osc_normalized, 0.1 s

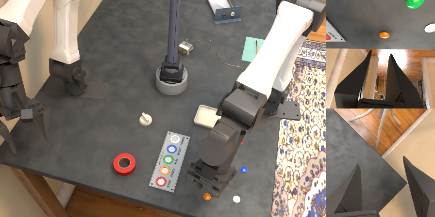R 341 -305 119, 41 8 -91, 71 -65 26, 75. L 372 130 48, 46 -24 -86, 47 88 0, 31. Camera 717 66 796, -61 -8 -79, -13 99 0

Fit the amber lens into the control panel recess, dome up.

[0.000, 0.000, 0.000, 0.000, 0.000, 0.000, -1.00, -0.019, 0.010, -0.057, 0.013, 0.024, 0.000, 0.17]
